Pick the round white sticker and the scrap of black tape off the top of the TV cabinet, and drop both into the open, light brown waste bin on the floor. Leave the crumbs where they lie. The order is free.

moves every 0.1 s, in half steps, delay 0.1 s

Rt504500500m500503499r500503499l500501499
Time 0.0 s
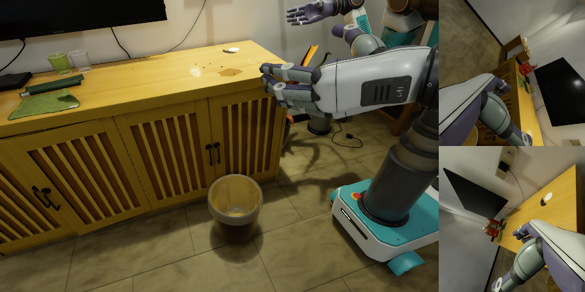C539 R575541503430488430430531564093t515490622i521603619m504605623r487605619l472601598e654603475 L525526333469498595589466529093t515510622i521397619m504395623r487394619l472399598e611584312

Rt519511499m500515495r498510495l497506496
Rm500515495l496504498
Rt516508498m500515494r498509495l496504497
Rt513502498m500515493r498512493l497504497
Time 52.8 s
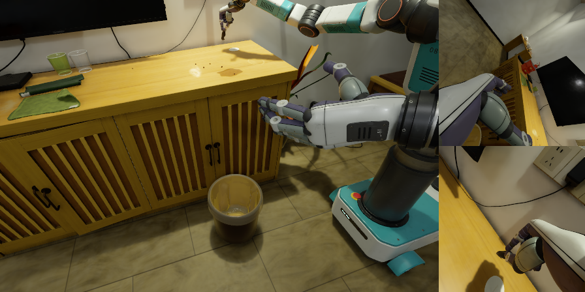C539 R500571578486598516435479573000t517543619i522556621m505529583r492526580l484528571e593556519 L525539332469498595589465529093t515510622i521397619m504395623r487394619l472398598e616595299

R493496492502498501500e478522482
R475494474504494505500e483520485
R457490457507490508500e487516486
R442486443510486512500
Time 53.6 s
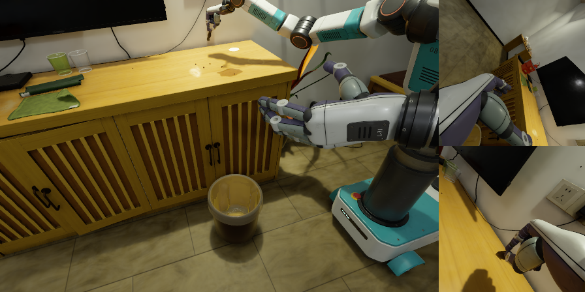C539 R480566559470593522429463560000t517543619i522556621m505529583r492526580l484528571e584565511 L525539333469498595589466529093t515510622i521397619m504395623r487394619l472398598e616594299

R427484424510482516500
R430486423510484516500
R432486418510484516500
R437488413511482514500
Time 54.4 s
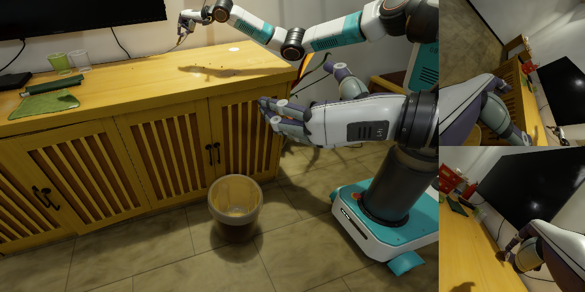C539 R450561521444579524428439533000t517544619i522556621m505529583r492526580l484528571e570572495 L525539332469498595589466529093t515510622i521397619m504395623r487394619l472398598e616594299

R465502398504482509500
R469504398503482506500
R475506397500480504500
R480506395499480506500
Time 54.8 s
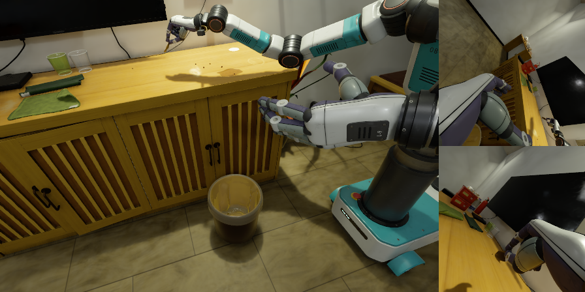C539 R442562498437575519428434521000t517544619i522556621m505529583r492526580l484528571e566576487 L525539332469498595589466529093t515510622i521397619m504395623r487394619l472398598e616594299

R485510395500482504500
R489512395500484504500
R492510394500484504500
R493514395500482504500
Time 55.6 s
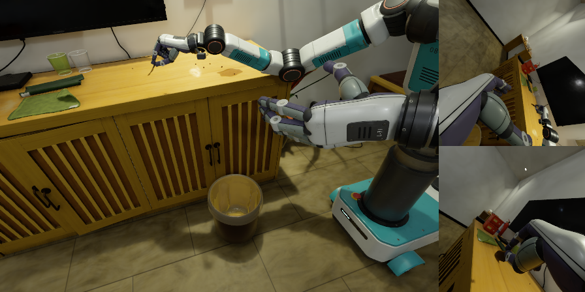C539 R438568450429570501430429502000t517544619i522556621m505529583r492526580l484528571e562584470 L525539332469498595589466529093t515510622i521397619m504395623r487394619l472398598e616594299

R502532400500480504500
R505542403502478505500
R510552411501480503500
R516564418501486498500
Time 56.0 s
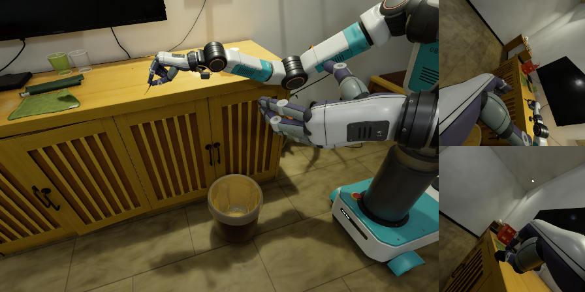C539 R438576427427568491433427491000t517544619i522556621m505529583r492526580l484528571e562588462 L525539332469498595589466529093t515510622i521397619m504395623r487394619l472398598e616594299

R521574425502492492500
R525582439502496488500
R528588454501498485500
R532594469501498485500
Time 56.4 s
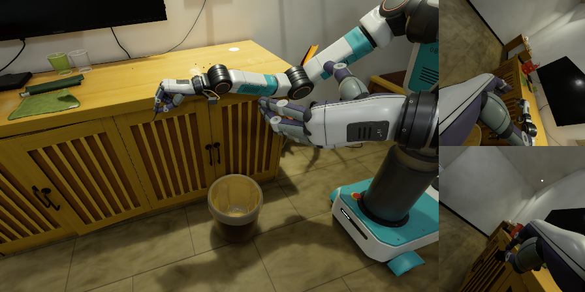C539 R444593412433573487428432486000t517544619i522556621m505529583r492526580l484528571e565594454 L525539332469498595589466529093t515510622i521397619m504395623r487394619l472398598e616594299

R536598483503498486500
R538600492503500486500
R538598500503500486500
R539598502503498486500e531524509
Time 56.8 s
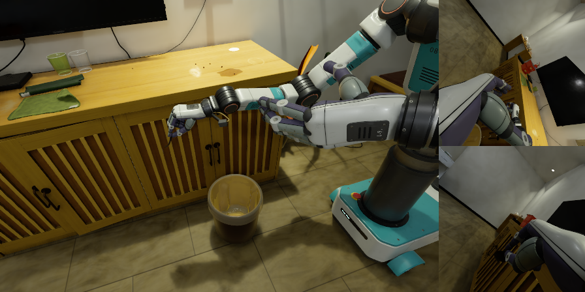C539 R452616408441580489421440484000t517544619i522556621m505529583r492526580l484528571e572602451 L525539332469498595589466529093t515510622i521397619m504395623r487394619l472398598e616594299

R540596505502498488500e530522511
R544596507502500488500e532524508
R546598508503500486500
R546596508503500486500
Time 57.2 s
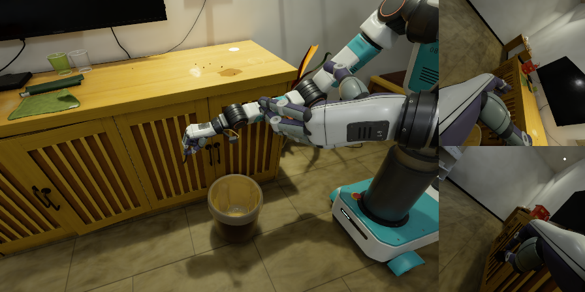C539 R461638409450586490416449483000t517544619i522556621m505529583r492526580l484528571e579607453 L525539332469498595589466529093t515510622i521397619m504395623r487394619l472398598e616594299

R549592510503500486500
R552592513503500486500
R553590514502502488500
R555590515502502488500
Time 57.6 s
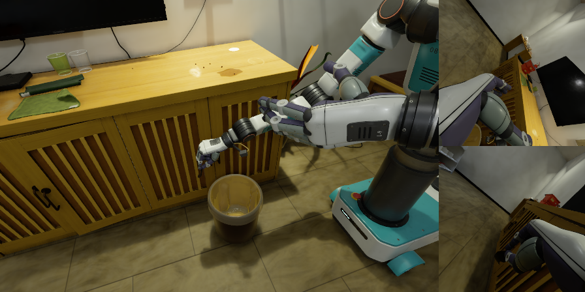C539 R473659412459591492411459482000t517544619i522556621m505529583r492526580l484528571e587612454 L525539332469498595589466529093t515510622i521397619m504395623r487394619l472398598e616594299

R556590518503502486500
R557586521503502486500
R561584521503502486500
R561584522502502488500
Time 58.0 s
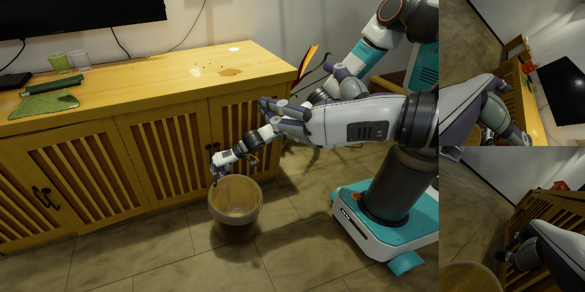C539 R486680416469595494407469483000t517544619i522556621m505529583r492526580l484528571e594616453 L525539332469498595589466529093t515510622i521397619m504395623r487394619l472398598e616594299

R561582522502502488500
R560580520503502486500
R552572518502502488500
R542558515502502492500
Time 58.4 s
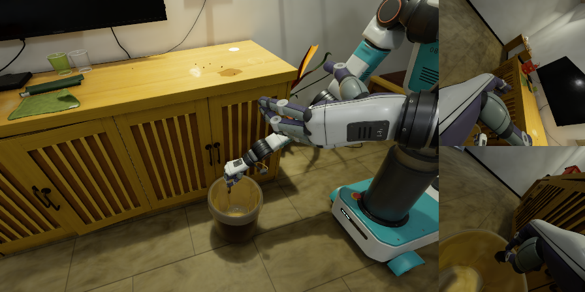C539 R498696421478597496404477483000t517544619i522556621m505529583r492526580l484528571e600618453 L525539332469498595589466529093t515510622i521397619m504395623r487394619l472398598e616594299

R528538510503500495500
R513516505
hold
hold
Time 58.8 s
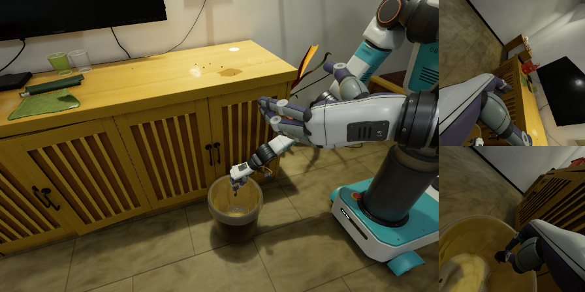C539 R504705423482598498403482484000t517544619i522556621m505529583r492526580l484528571e602619452 L525539332469498595589466529093t515510622i521397619m504395623r487394619l472398598e616594299

hold
Rt499489502i499503500
Rt500487503
Rt501487503i499507501
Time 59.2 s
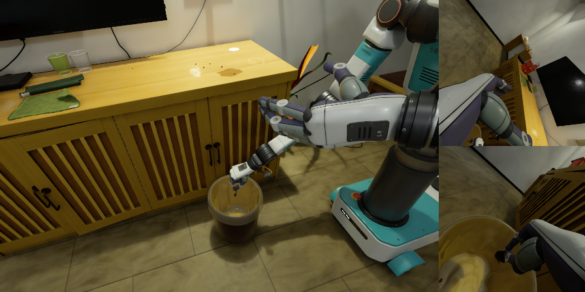C539 R504705423482598498403482484000t517540620i521557621m505529583r492526580l484528571e602619452 L525539332469498595589466529093t515510622i521397619m504395623r487394619l472398598e616594299

Rt500487502i500507501
Rt499487501i500507501
Rt499487501i500507501
Rt498487500i500507501
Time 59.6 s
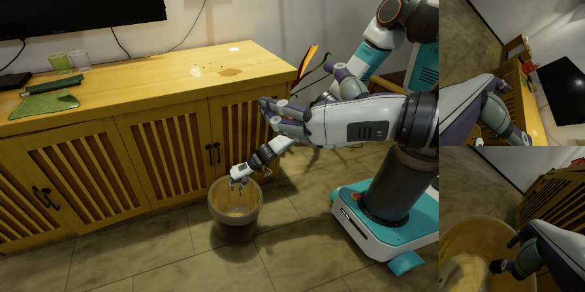C539 R504705423482598498403482484009t517523623i521566622m505528583r492526580l484528571e602619452 L525539332469498595589466529093t515510622i521397619m504395623r487394619l472398598e616594299

Rt499489500i500507501
Rt499492500i500507501
Rt499495500i500507500
Rt499496500i500507500
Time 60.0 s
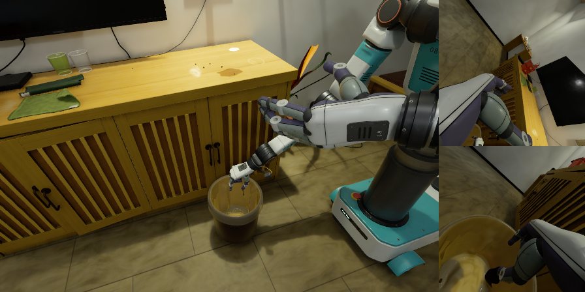C539 R504705423482598498403482484026t515511623i521575624m505528583r492526580l484528571e602619452 L525539332469498595589466529093t515510622i521397619m504395623r487394619l472398598e616594299

Ri500506500
Ri500507500
Rt500500499i500506499
R501500498t500499500i500501500
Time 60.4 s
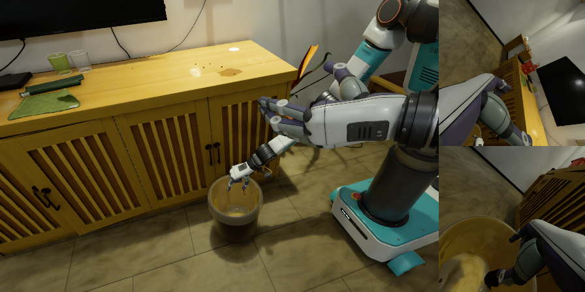C539 R504705423482598498403482484034t515508623i521584623m505528583r492526580l484528571e602619452 L525539332469498595589466529093t515510622i521397619m504395623r487394619l472398598e616594299

R496506498t500499500i500501500
R493512496t500501500i500501500
R490514497i500501500
R490514497i500501500
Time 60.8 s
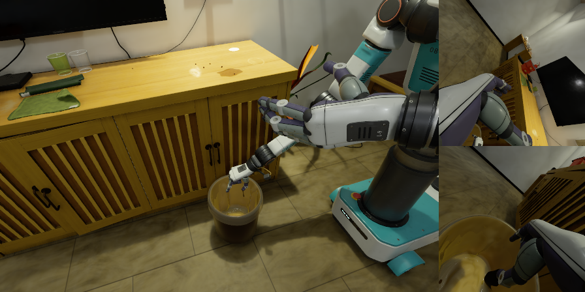C539 R503707422482598498403482483035t515508623i521585623m505528583r492526580l484528571e600619450 L525539332469498595589466529093t515510622i521397619m504395623r487394619l472398598e616594299

R489514494i500501500
R492514494
R495506497i500501500
Ri500501500
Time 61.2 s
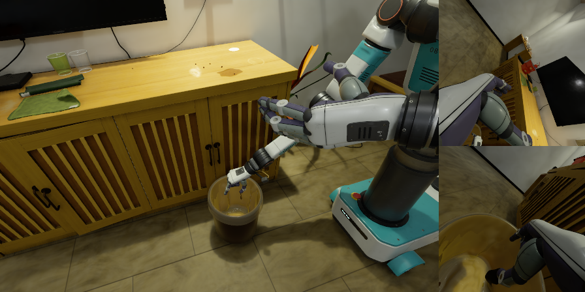C539 R501711421482598498403482484034t515508622i521586623m505528583r492526580l484528571e595617445 L525539332469498595589466529093t515510622i521397619m504395623r487394619l472398598e616594299

R500498500i500501500
Ri500501500
Rt499500500
Rt497505500i501497500
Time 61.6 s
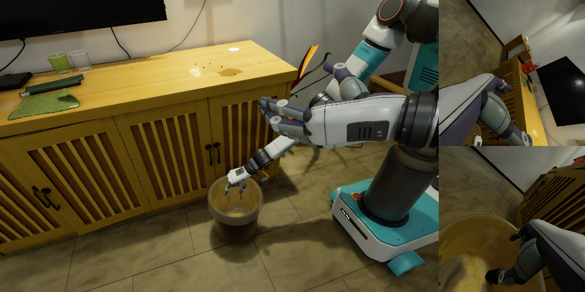C539 R501710421482598498403482484035t515509622i521587623m505528583r492526580l484528571e594617445 L525539332469498595589466529093t515510622i521397619m504395623r487394619l472398598e616594299

Rt496506500
Ri501497500
Rt499505500i501497500
Rt500505500i501497500
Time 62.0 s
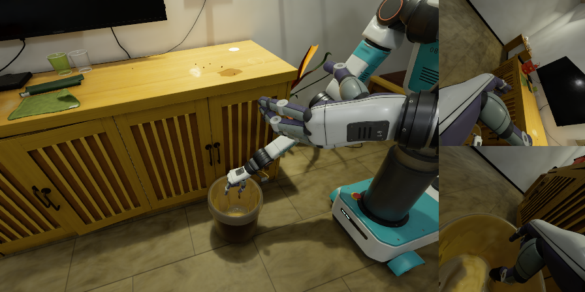C539 R501710421482598498403482484028t511513622i522584623m505528583r492526580l484528571e594617445 L525539332469498595589466529093t515510622i521397619m504395623r487394619l472398598e616594299

Rt501505500i501497500
Rt501505500i501497500
Rt501505500i501497500
Rt501505500i500497500
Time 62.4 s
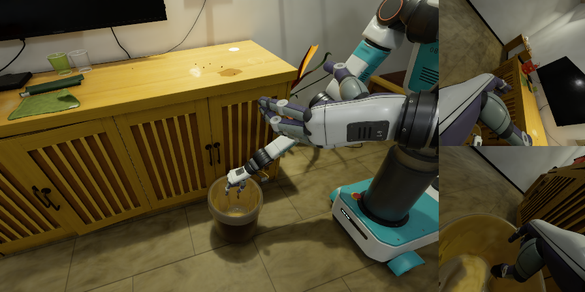C539 R501710421482598498403482484019t512520623i523580623m505528583r492526580l484528571e594617445 L525539332469498595589466529093t515510622i521397619m504395623r487394619l472398598e616594299

Rt501505500i500497500
Rt501505500i500497500
Rt501505500i500497500
Rt501505500i500497500
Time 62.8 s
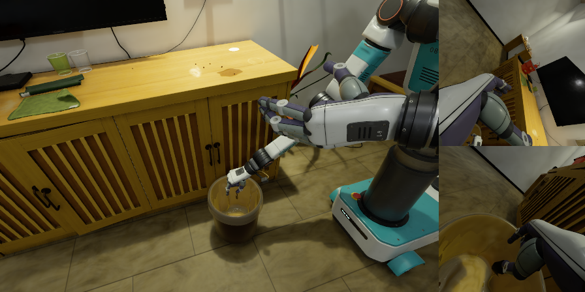C539 R501710421482598498403482484013t513525623i524577623m505528583r492526580l484528571e594617445 L525539332469498595589466529093t515510622i521397619m504395623r487394619l472398598e616594299

Rt501505500i500497500
Rt501505499i500497500
Rt500505499i499497500
Rt500505499i499497500
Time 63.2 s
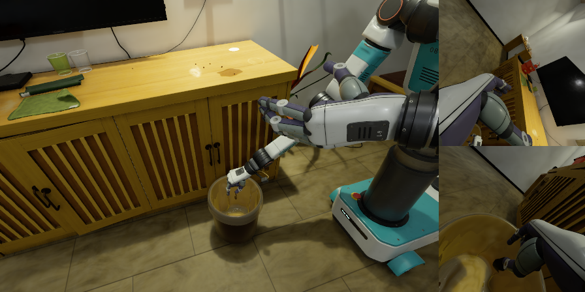C539 R501710421482598498403482484005t514531622i523572623m505529583r492526580l484528571e594617445 L525539332469498595589466529093t515510622i521397619m504395623r487394619l472398598e616594299

Rt500505499i499497500
Rt501505499i500497500
Ri500497500
Rt500505499i500497500
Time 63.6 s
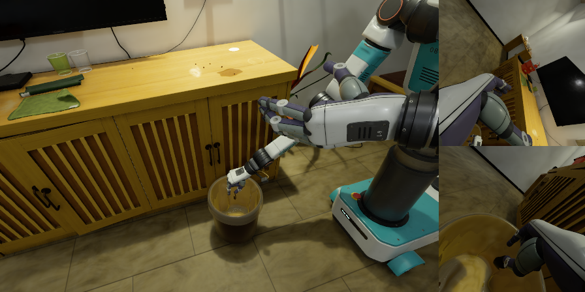C539 R501710421482598498403482484000t515534622i523569623m505529583r492526580l484528571e594617445 L525539332469498595589466529093t515510622i521397619m504395623r487394619l472398598e616594299

Rt500505499i500497500
Rt500505499i500497500
Rt500505499i500497500
Ri500497500
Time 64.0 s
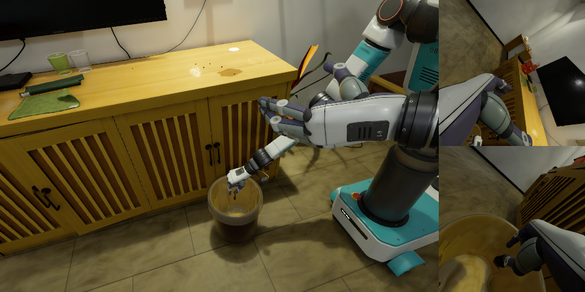C539 R501710421482598498403482484000t515535622i523565623m505529583r492526580l484528571e594617445 L525539332469498595589466529093t515510622i521397619m504395623r487394619l472398598e616594299

Rt500505498i500497499
Rt499506498i499497499
Rt499506498i499497499
Rt499505498i499497499
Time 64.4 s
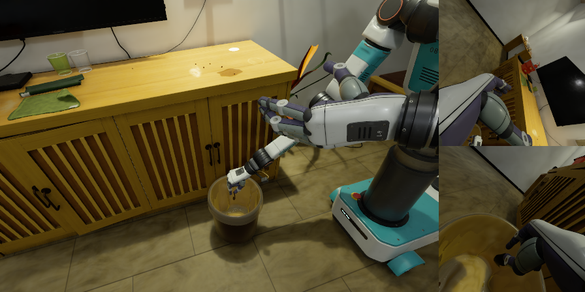C539 R501710421482598498403482484000t516538621i522561622m505529583r492526580l484528571e594617445 L525539332469498595589466529093t515510622i521397619m504395623r487394619l472398598e616594299

Rt500506498i500497499
Ri500497499
Ri500497499
Ri500497499
